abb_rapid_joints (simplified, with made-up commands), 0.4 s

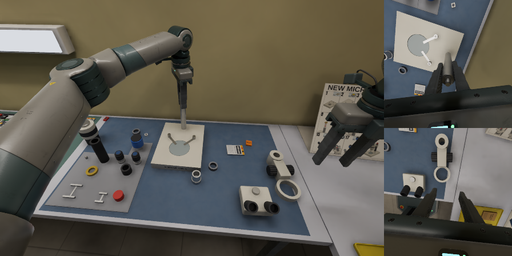R joints 123 65 -111 126 -74 90 -121, 460 -343 214, 0 0 -100, 0 -100 0, 60. L joints 94 14 -84 56 90 -97 157, 764 103 173, 0 0 -100, 91 41 0, 25. Torso joints 600. Base. Camera 140 6 580, 75 7 -66, 9 -100 0
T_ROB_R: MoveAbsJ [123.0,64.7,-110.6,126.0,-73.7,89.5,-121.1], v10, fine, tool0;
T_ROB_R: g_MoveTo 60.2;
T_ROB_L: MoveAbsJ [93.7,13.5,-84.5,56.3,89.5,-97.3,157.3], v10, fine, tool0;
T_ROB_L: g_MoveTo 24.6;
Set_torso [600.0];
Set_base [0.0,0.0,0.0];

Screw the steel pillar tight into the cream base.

T_ROB_R: MoveAbsJ [123.0,64.7,-110.7,126.0,-73.8,89.5,-121.1], v10, fine, tool0;
T_ROB_L: MoveAbsJ [93.7,13.4,-84.5,56.4,89.3,-97.3,102.0], v10, fine, tool0;
T_ROB_L: g_MoveTo 17.6;
Set_base [0.0,-0.1,0.0];
